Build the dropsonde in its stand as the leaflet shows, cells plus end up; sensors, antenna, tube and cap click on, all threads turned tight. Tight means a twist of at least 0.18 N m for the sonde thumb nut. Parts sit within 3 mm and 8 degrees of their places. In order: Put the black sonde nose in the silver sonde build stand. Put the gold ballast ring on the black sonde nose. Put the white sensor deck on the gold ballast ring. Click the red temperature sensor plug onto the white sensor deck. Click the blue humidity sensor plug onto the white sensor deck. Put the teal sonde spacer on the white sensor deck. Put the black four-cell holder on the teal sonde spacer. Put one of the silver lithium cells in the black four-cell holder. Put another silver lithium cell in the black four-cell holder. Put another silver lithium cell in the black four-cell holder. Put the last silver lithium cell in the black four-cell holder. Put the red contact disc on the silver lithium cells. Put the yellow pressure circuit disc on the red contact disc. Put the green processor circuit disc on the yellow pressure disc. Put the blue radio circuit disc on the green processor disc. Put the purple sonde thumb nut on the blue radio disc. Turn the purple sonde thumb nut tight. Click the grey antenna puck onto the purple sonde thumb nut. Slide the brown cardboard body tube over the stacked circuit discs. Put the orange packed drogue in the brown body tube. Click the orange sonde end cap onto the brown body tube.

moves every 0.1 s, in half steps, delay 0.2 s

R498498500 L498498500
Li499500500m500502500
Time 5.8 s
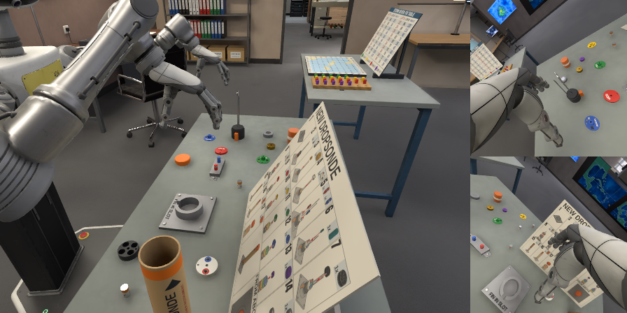C532 R473569403500600500600500508103t509490633i525612635m507613635r489613631e421552326 L474584534500600500400500492104t509510633i525388635m507387635r489387631e396565597

Li497500500m499521498r499511501
Li494500500m498547484r499545493
Li493500500m500558458r500563468
Lm501540454r501552444
Lm502516468r502523451
hold
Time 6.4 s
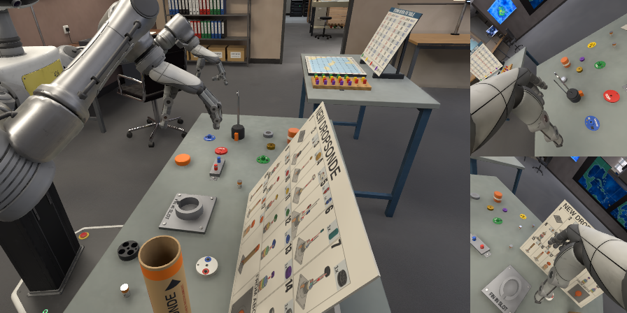C532 R473569403500600500600500508103t509490633i525612635m507613635r489613631e421552326 L474584534500600500400500492077t509510633i518388634m505446605r487445611e396565597

Lm500501493r500500492
hold
Ri499500500m500498500 Lm500500497
Ri497500500m499479498r500489501
Ri494500500m498453484r499455493
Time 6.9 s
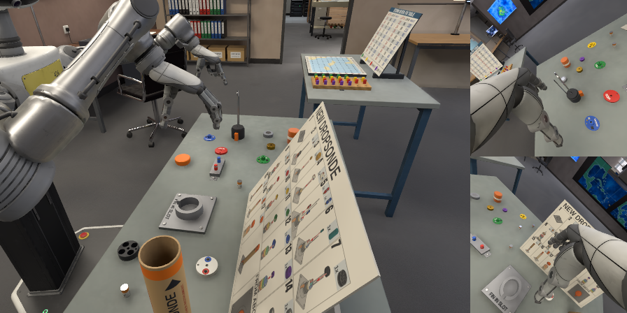C532 R473569403500600500600500508103t509490633i525612635m507613635r489613631e421552326 L474584534500600500400500492073t509510633i517389635m506453581r489457572e396565597

Ri493500499m500442458r499437468
Rm501460454r500448443
Rm502484468r500477450
Rr501495478
Rm500499493r501500493
